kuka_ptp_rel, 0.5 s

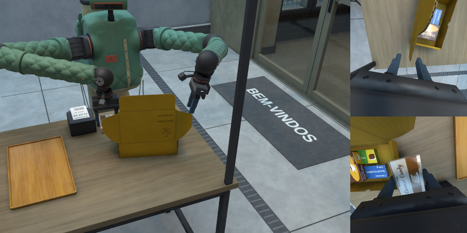R joints 118 50 -111 106 102 -83 63, 773 -263 132, 9 -2 -100, -18 -98 0, 69. L joints 103 17 -85 55 109 -98 -67, 978 33 248, -7 -25 -96, -95 33 -2, 40. Torso joints 458. Base. Camera 2113 -612 1036, -75 38 -54, 44 90 2

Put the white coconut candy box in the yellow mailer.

R: PTP_REL {A1 -2.78, A2 -11.06, A3 0.63, A4 -6.86, A5 0.87, A6 1.88, A7 10.74}
R: GRIP(66.9)
L: PTP_REL {A1 0.06, A2 -0.01, A3 -0.01, A4 0.14, A5 -0.01, A6 0.01, A7 0.14}
